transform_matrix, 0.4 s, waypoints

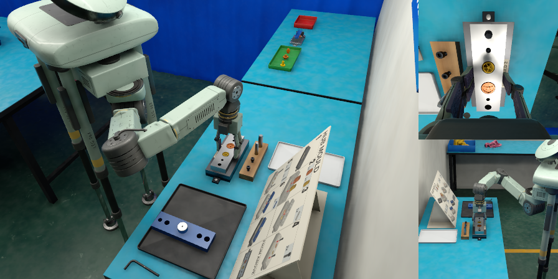R 536 188 857, 0 -1 -100, -91 -41 0, 56. Base. Camera 1137 -389 1620, -59 48 -65, 66 75 -4
matrix: 0.409 -0.913 0.001 0.536 -0.913 -0.409 -0.007 0.188 0.007 0.002 -1.000 0.857; gripper: 0.056
base: 0.000 0.000 0.000

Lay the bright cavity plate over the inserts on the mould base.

matrix: 0.409 -0.913 0.002 0.535 -0.912 -0.409 -0.007 0.188 0.007 0.001 -1.000 0.856; gripper: 0.069
